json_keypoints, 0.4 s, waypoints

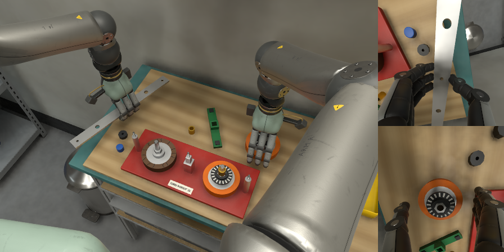R 607 -338 53, -2 -6 -100, -98 22 0, 126, tips 0 -75 145, 23 74 146, 0 74 147, -23 74 147. L 652 96 72, -1 0 -100, 59 81 0, 26, tips 0 23 145, 23 -20 147, 0 -20 146, -23 -20 146. Base. Camera 80 -229 838, 57 12 -82, 16 -99 -4
{"right": {"points": [609.0, -330.8, 173.3, 678.0, -354.1, 53.1, 535.5, -321.9, 53.9], "thumb": [0.0, -75.2, 145.2], "index": [23.0, 73.8, 146.5], "middle": [0.0, 74.0, 146.9], "ring": [-23.0, 74.2, 146.7]}, "left": {"points": [653.7, 95.4, 191.6, 665.9, 114.1, 71.5, 638.9, 77.1, 71.7], "thumb": [0.0, 23.4, 144.8], "index": [23.0, -20.1, 146.6], "middle": [0.0, -20.1, 146.0], "ring": [-23.0, -20.3, 146.0]}, "base": [0.0, 0.0, 0.000]}

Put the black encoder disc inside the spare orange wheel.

{"right": {"points": [607.8, -328.0, 193.4, 676.8, -351.3, 73.3, 534.3, -319.1, 74.0], "thumb": [0.0, -75.6, 145.1], "index": [23.0, 73.9, 146.4], "middle": [0.0, 73.5, 146.9], "ring": [-23.0, 74.1, 146.8]}, "left": {"points": [653.6, 95.3, 192.0, 661.5, 108.0, 72.0, 643.1, 82.8, 72.1], "thumb": [0.0, -3.5, 133.8], "index": [23.0, -3.9, 140.7], "middle": [0.0, -5.2, 140.2], "ring": [-23.0, -5.4, 140.7]}, "base": [0.1, 0.1, 0.000]}
